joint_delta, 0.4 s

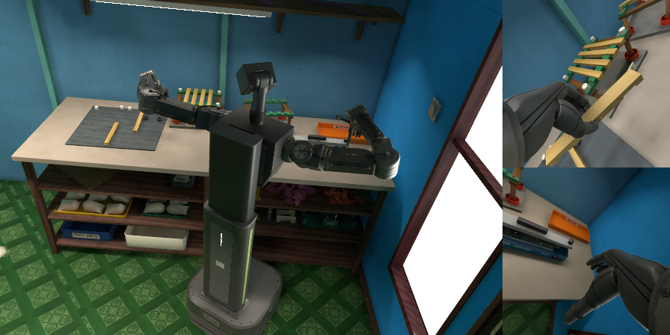R joints 137 79 -121 128 78 -72 50, 451 -301 275, 0 0 -100, 100 0 0, 81, tips 13 -10 103, 18 89 104, 3 90 105, -11 90 102, -24 88 86. L joints 73 115 -81 76 121 -54 -38, 282 706 198, 0 0 -100, -99 -15 0, 19, tips 13 -23 105, 18 -55 106, 4 -54 105, -10 -53 103, -23 -50 92. Torso joints 697. Base. Camera -1121 -607 1184, 71 37 -59, 51 -85 8

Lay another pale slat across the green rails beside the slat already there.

R500499500500500500501500 L500499500499500500500485t500490498i500505499m500502499r500501500l500500500 B483515375
